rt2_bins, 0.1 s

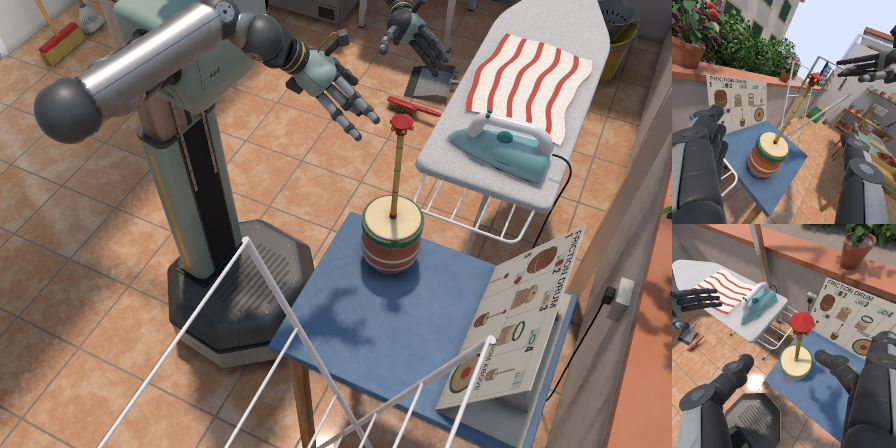R 504 -41 534, 50 53 -68, 73 -69 -1, 69, tips 0 -44 145, 23 98 133, 0 43 146, -23 103 129. L 467 258 414, 63 -77 -7, -70 -60 39, 126, tips 0 76 145, 23 -74 147, 0 -74 147, -23 -74 147. Base. Camera 1017 -853 1364, -35 50 -79, 83 56 -1

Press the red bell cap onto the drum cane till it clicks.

1 128 128 128 128 128 128 114 128 128 128 128 128 128 128 128 128 128 128 128 128 128 128 128 128 128 0 128 128 128 128 128 128 128 128 128 128 128 128 128 128 128
